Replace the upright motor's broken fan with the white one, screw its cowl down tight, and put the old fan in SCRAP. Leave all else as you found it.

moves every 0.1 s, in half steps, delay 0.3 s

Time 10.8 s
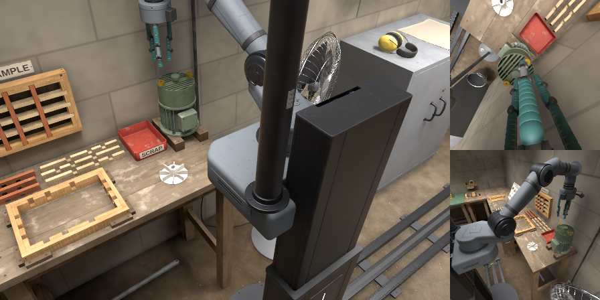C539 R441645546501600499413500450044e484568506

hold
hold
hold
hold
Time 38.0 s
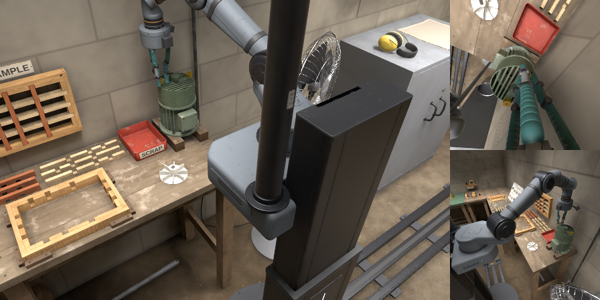C539 R439663545500600500404500471025e482574508

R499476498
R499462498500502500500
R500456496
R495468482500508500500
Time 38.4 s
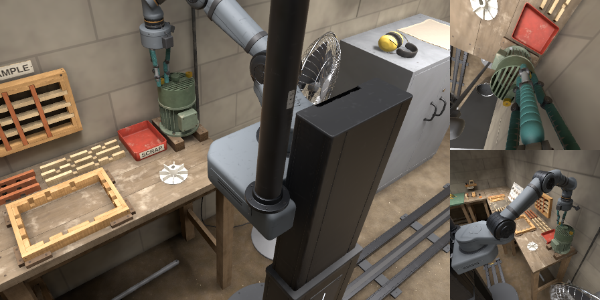C539 R439661545500600500404500471025e482573507

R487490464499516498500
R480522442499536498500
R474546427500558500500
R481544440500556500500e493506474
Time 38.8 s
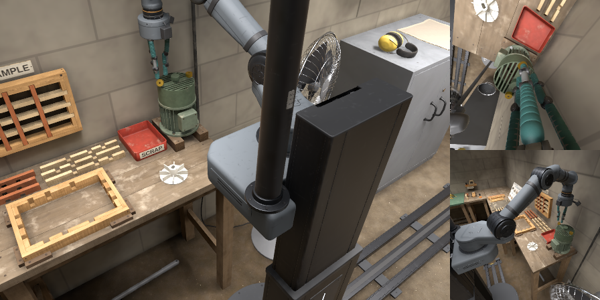C539 R438655542499600500403499476024e482569504

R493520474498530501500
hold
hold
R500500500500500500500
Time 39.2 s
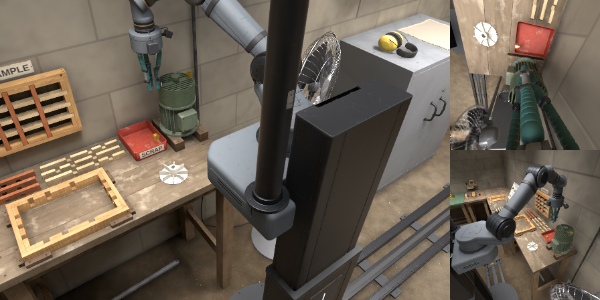C539 R433662529501600501401501511019e480570499

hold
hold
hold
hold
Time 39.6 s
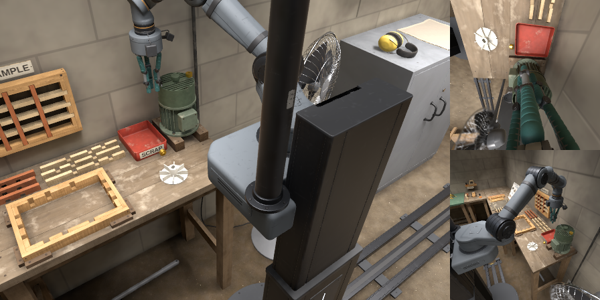C539 R434662529500600500401500512019e481570500

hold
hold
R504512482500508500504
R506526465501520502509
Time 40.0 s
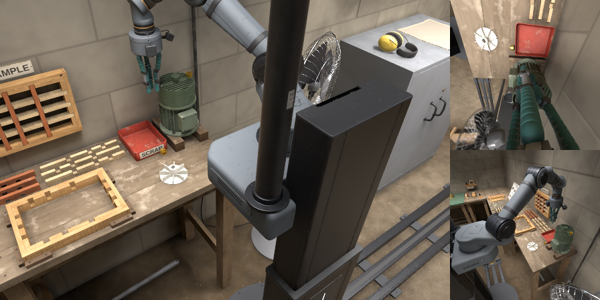C539 R434662529500600500401500512019e481570500

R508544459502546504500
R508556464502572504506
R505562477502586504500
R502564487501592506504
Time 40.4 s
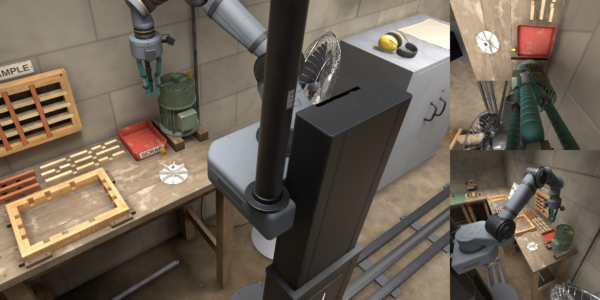C539 R434666525499600501403499524028e482569497

R502564492502594508500
R503562496500592509505e501536502
R503560501500592509500
R502562504500592509505
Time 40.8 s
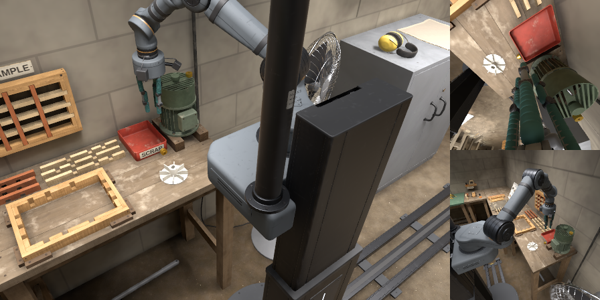C539 R436680520498600504438496578035e481574496

R500570504499590510500
R498574505499582510500
R501570506499556507500
R501562506500528504500
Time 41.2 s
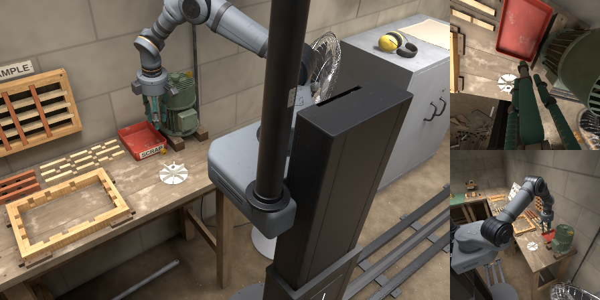C539 R436694520496600507503493600044e479584497

R501544506499510503500
R499526503
R501514502
R502508499
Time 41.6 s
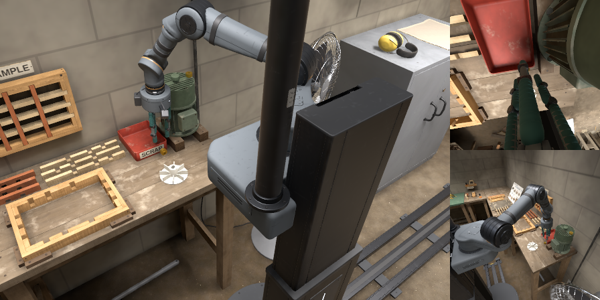C539 R436709521495600508538495592044e477594498

R500502500
hold
hold
hold
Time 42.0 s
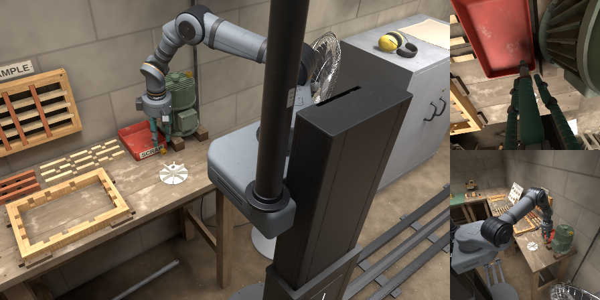C539 R436712521494600508538495592044e477595499

R501516502500502500500
R504532503
R501538502
R498536501
R500530500
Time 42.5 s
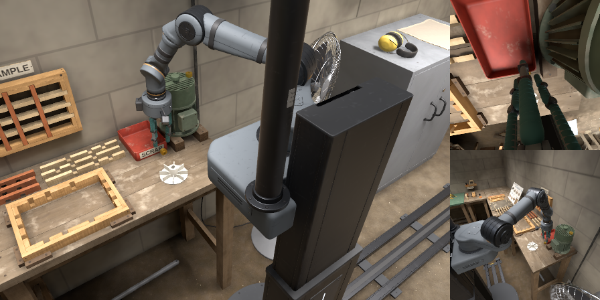C539 R437714522494600508539495592044e476598499

R502524499
R502520499
R500518500500500500489
R499512498
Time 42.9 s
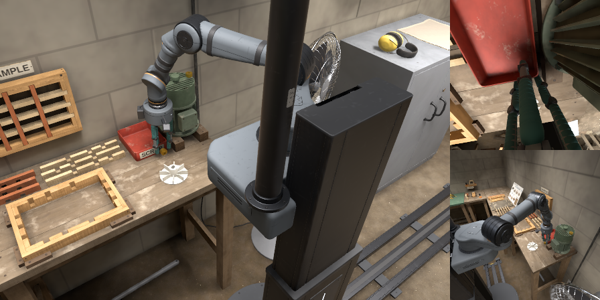C539 R436722522494600508539495592044e474604500

R501504497
R501500497
R502500499
hold
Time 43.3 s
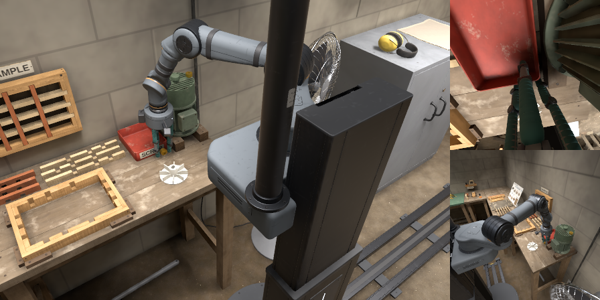C539 R436725522494600508539495592036e474606500

R500500500500500500490
hold
hold
hold
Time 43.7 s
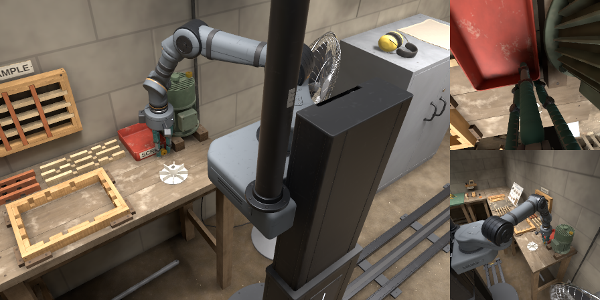C539 R437725522494600508539495592033e474606500

R500500500500500500492
hold
hold
hold
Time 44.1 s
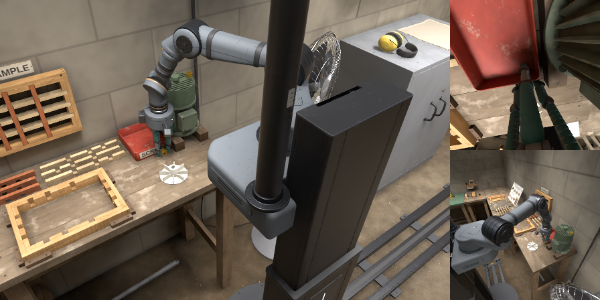C539 R437725522494600508539495592030e474606500

R500482500
R500462500e513476495
R502454499e515468494
R502454499
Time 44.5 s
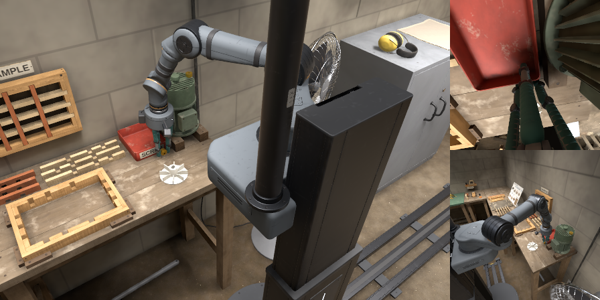C539 R437725521494600508539495592030e474604500

R495452496502502499500
R490456485504504500500
R477462462514514501500
R468474440526526502500
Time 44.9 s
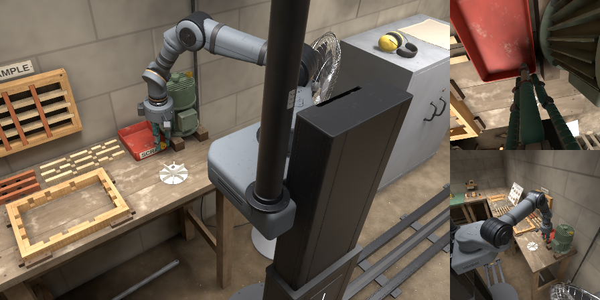C539 R437715521494599508539495592030e477597498

R463486431537534505500
R463498431541538509500
R464508433543538513500
R465516435544538517500
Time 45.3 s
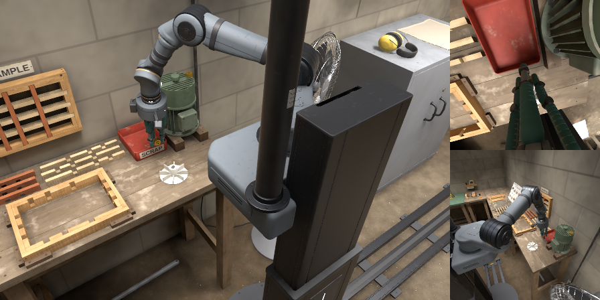C539 R432707512495597523552483584030e474594482

R466532437543536520500
R470548445541530521500
R483554464529520516500
R494552485514508508500
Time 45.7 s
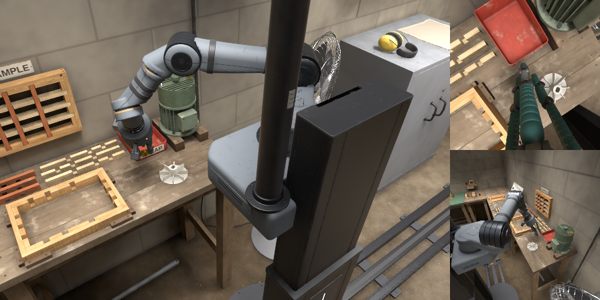C539 R424710498496584554576467557030e467609459

R501542497504502503500
R503528501
R500514500
hold
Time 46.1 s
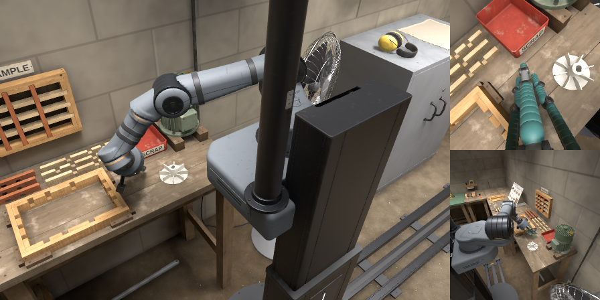C539 R421721491497573569585465540030e463626451

hold
R500500500
hold
R500502500
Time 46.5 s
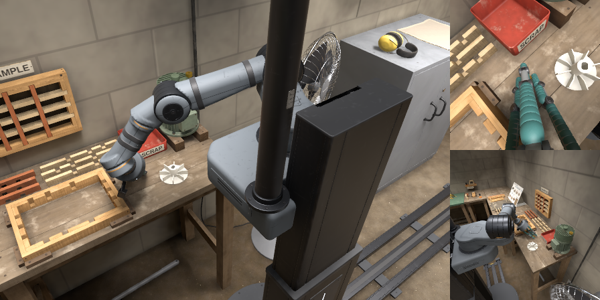C539 R421723491497573568585466540030e463627451

R500504500500500500510
R500504500500500500506
R501502502
hold
R501502502500500500507
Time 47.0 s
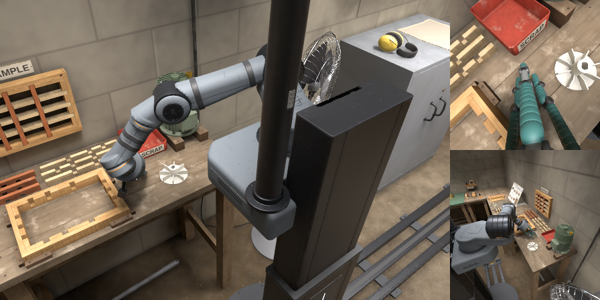C539 R421723491497573569585466540034e463627451

hold
R500500504
hold
hold
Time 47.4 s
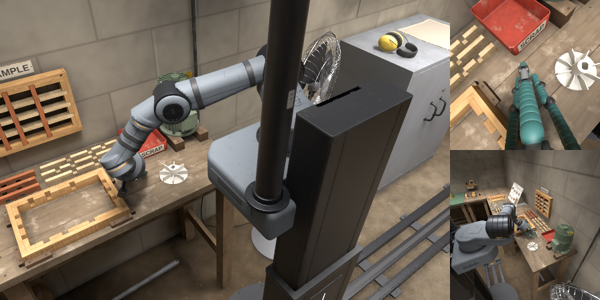C539 R421723491497573569585466540040e463627451

R501502502
hold
hold
hold
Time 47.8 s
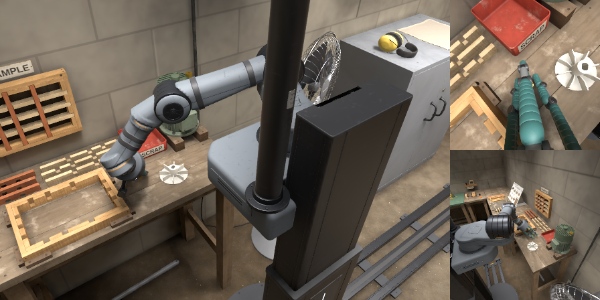C539 R421723492497573568585466541042e463627451

R501478502
R501450502498502501500
R503418505497508506500
R509398513496516514500
R516392525489534526500
R523398538483550539500e556422540
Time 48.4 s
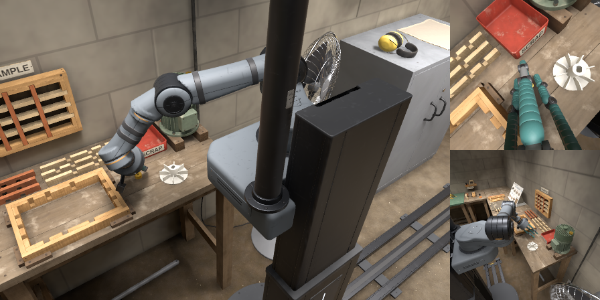C539 R421713492497574568587468539043e465618452

R526408547480562547500
R529418550478572551500
R529430550477576549500
R531436554477578546500
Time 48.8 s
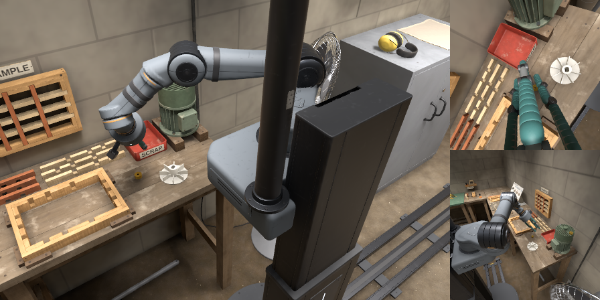C539 R425690499497580560600498508043e477600460

R533440557477580542500
R536444558478580539500
R536448562479582536500
R539452563479582532497
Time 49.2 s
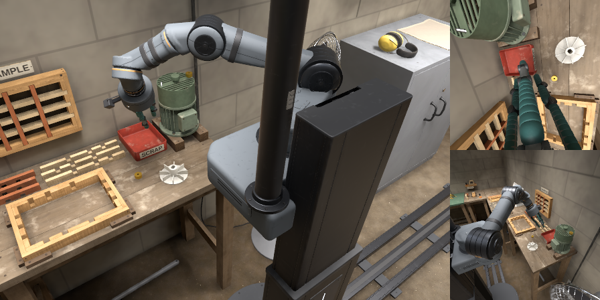C539 R432675511498589546582528450043e488589470

R540452565477584529497
R541456567478584526500
R539460568480584522500
R542464568479588520500
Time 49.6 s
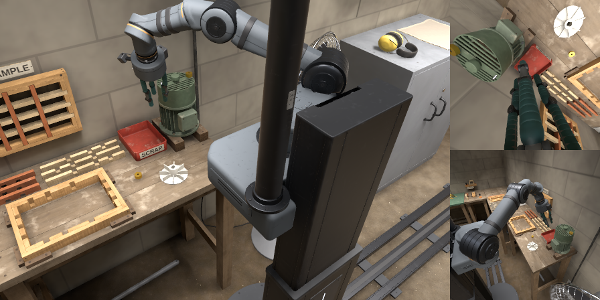C539 R441664524499595531526530408040e496584482

R542466568479588516500
R545470574479588511500e505506577
R547478582481584508500e505512577
R552490588484576504500
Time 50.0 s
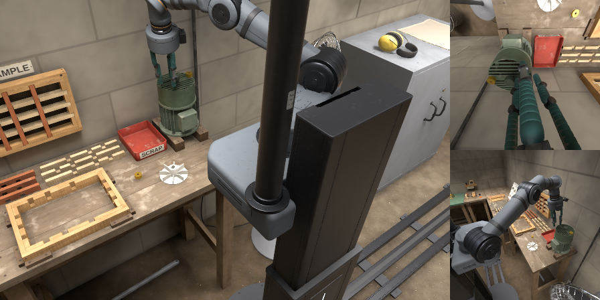C539 R450656539499599515459514410040e500582497

R546510577488556502500
R535526561492536502500
R523540533497520499500
R509546513500510500500
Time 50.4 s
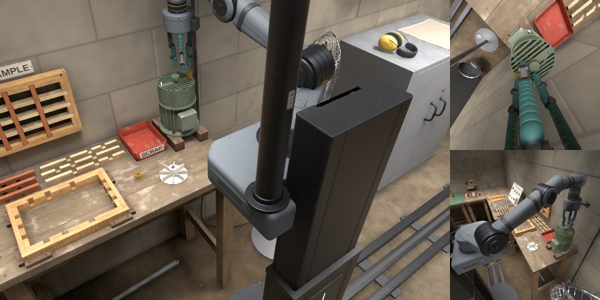C539 R460653557500600502416501445040e501585514

R502544504
R501536502502500499475
R500520500
hold
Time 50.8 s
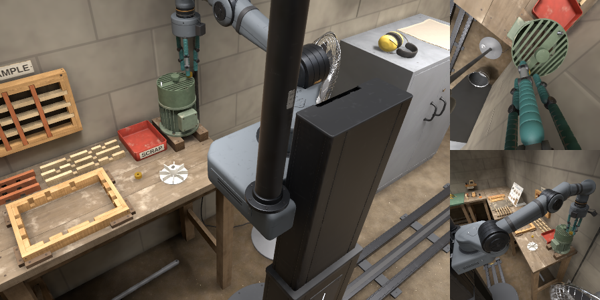C539 R462663561500600500411500454040e502591518

hold
hold
hold
hold
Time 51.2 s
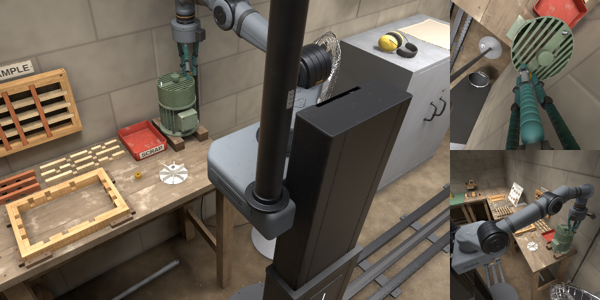C539 R462665561500600500411500454025e502593518

hold
hold
hold
R502500499500450500500
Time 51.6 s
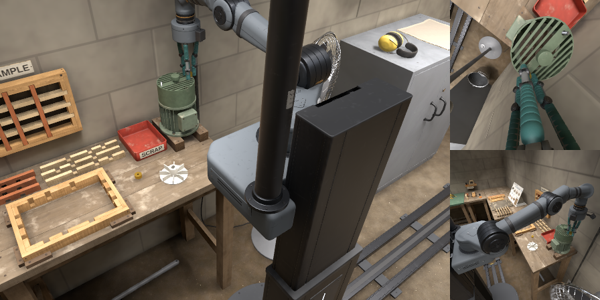C539 R462665561500600500411500454024e502593518

R502498499500400500500
R502498499500384500500e502488499
R502500499499382498500
R502498499501382497500
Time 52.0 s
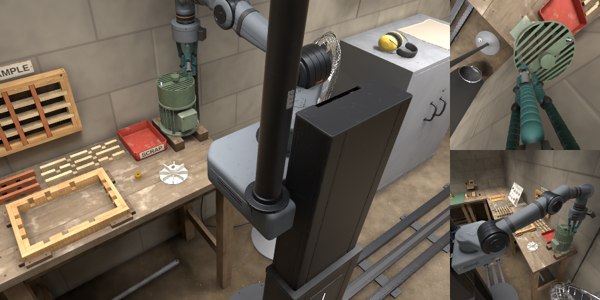C539 R462665561500600500434500425024e502591518

R500498500502384499500
R500498500501384497500
R500498500501382497500e496488497
R499498498502382499500
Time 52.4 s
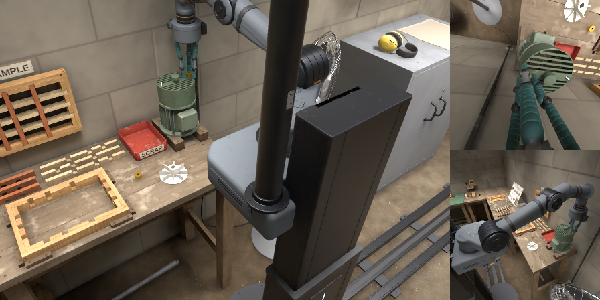C539 R462665561500600500517500401024e502588517

R501498497500384500500
R499498498499382498500
R499500498501382497500e496494497
R499498498501384497500
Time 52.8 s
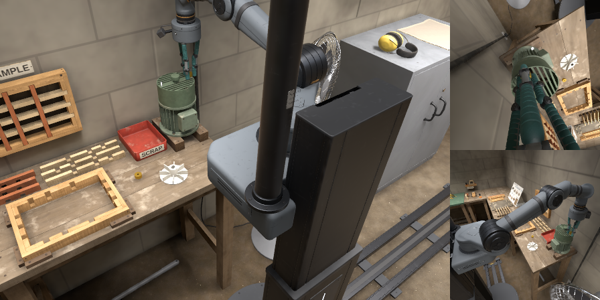C539 R462665561500600500587500451024e501585517

R501498497499382498500
R499498498499382498500
R501498497499382498500e499494498
R501498497501382497500
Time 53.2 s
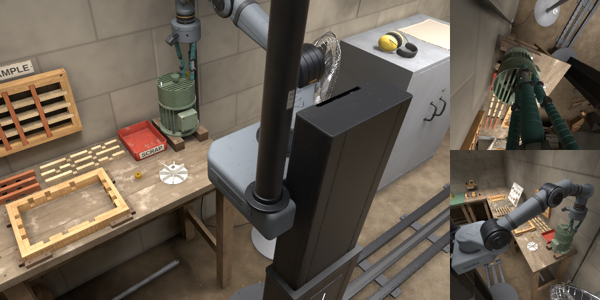C539 R462665562500600500593500538024e500583517

R501500497501382497500
R501500497501384497500
R501498497501384497500e497498499
R501498497501382497500
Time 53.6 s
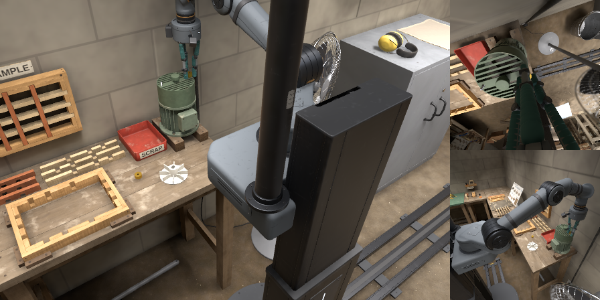C539 R462665562500600500528500596024e500581517

R501498497499384498505
R499498498501384497500
R499498498501382497509
R501498497501382497500e499502498
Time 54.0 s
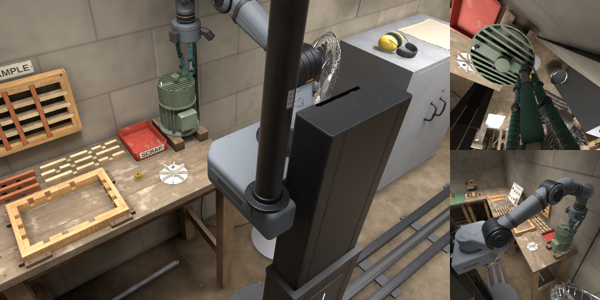C539 R462665562499600500443500582024e500580517

R501498497502390499500
R501500497500434500500
R499500498500476500500
hold
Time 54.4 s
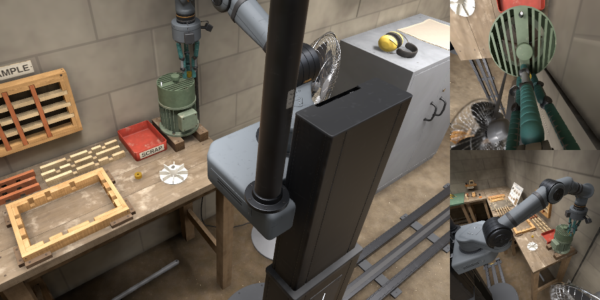C539 R462665561500600500400500509024e500579517

hold
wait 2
R502500499500550500510
R502500499500600500508
R502500499498616501500
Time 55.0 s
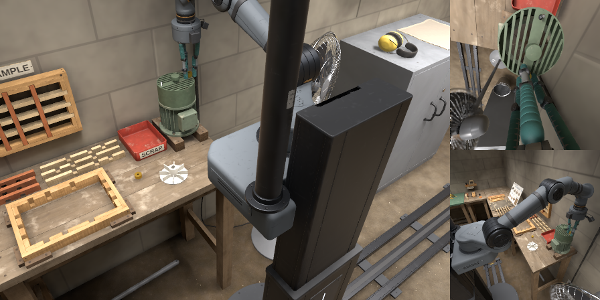C539 R462665561500600500400500499025e500579517

R501498502498618501500
R501500502500618500500e503512501
R500500500500618500500
R500500500501618502500
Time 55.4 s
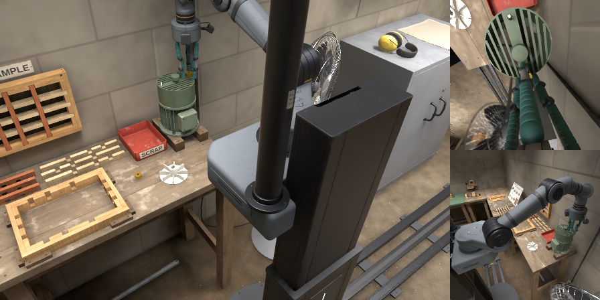C539 R462665561500600500423500564033e499579517

R500500500501618502500
R500500500501616502500
R501500502500618500500e501512502
R501500502498618501500
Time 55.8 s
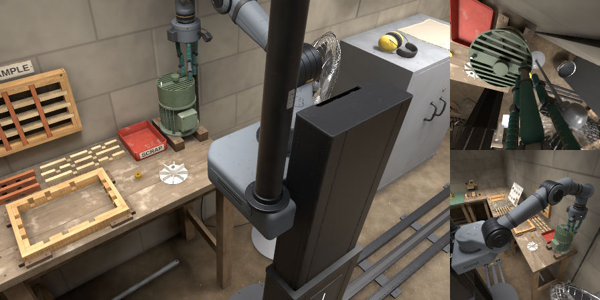C539 R462665561500600500503500600033e500581517

R500500500499618503500
R500500500501616502500
R500500500501616502500e504512500
R499500498500618500500
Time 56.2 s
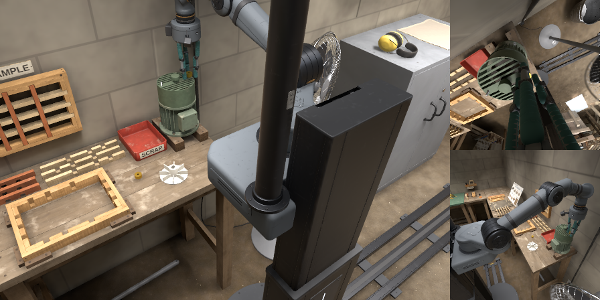C539 R462665561500600500580500560033e500583518

R500500500500618500500
R498500501501618502500
R501500502501618502500
R502500499501618502500e504516500
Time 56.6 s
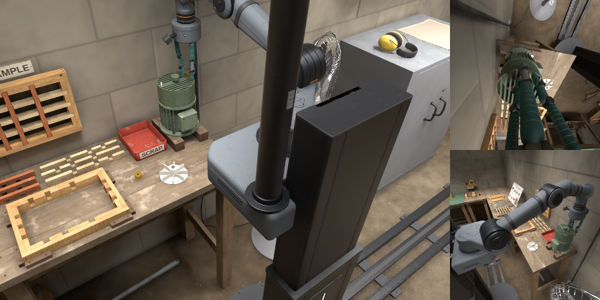C539 R462665561500600500597500475033e501584517

R500500500500618500500
R500500500500616500500
R500500500501618502496
R500500500501618502500
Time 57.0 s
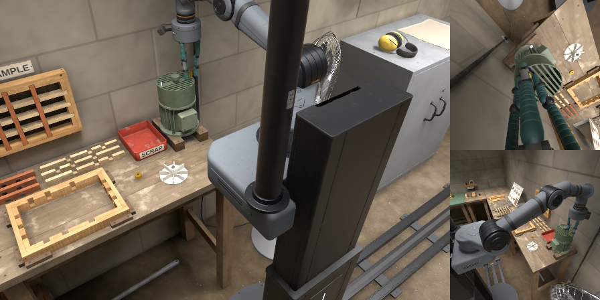C539 R462665561500600500541500409033e501587517

R502500499498600501487e503516501
R498500501500518500500
R501500502500430500500
R502500499499390498500
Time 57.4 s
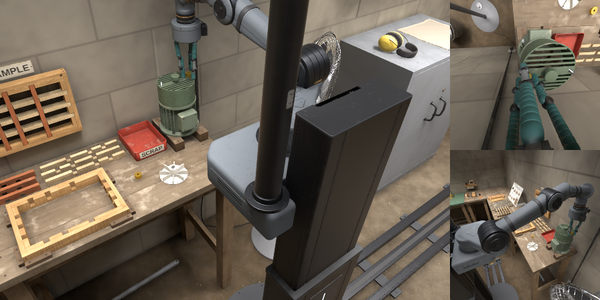C539 R462665561500600500456500410028e502590517

R502500499499382498500e499488498
R502500499499380498493
R502500499500382500500
R502500499502382499500
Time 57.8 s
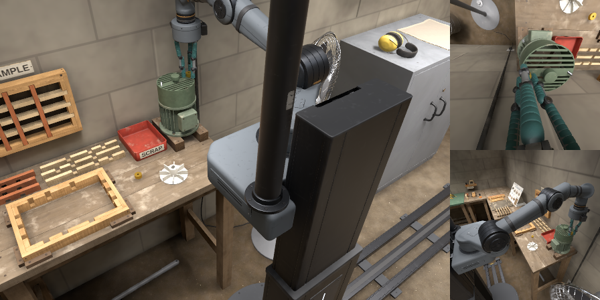C539 R462665561500600500504500400025e501587518

R502500499501384497500e500494496
R502500499501382497500
R502500499499382498500
R502500499499382498500
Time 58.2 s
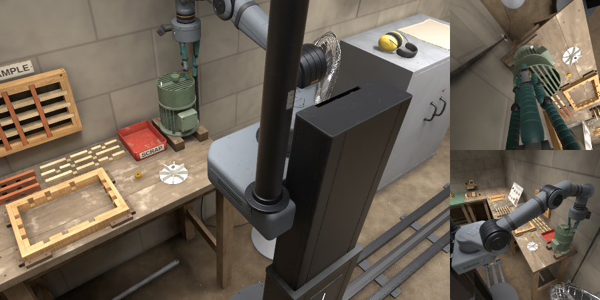C539 R462665561500600500581501441025e501585517

R502500499501382497500
R502500499501384497500e496498500
R502500499501384497500
R502500499501382497500
